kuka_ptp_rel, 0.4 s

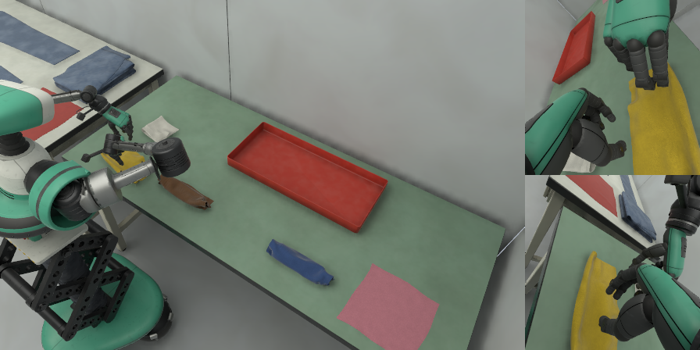R joints 108 32 -117 129 43 -42 53, 361 51 97, 17 -1 -99, 42 91 6, 34, tips 15 22 124, 23 72 125, 6 71 125, -10 40 66, -22 39 60. L joints 53 57 -53 111 85 -61 -31, 461 131 95, 5 -2 -100, -31 95 -3, 20, tips 15 -22 124, 15 -71 125, 6 -44 74, -10 -40 66, -21 -40 59. Torso joints 254. Base. Camera -218 -1026 1274, 55 36 -76, 58 -82 3

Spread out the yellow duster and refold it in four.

R: PTP_REL {A1 2.24, A2 -5.29, A3 -2.65, A4 -5.51, A5 8.72, A6 8.34, A7 -11.98}
R: GRIP(35.0)
L: PTP_REL {A1 1.99, A2 -6.18, A3 -1.84, A4 -5.31, A5 2.73, A6 -4.87, A7 -9.79}
L: GRIP(20.2)
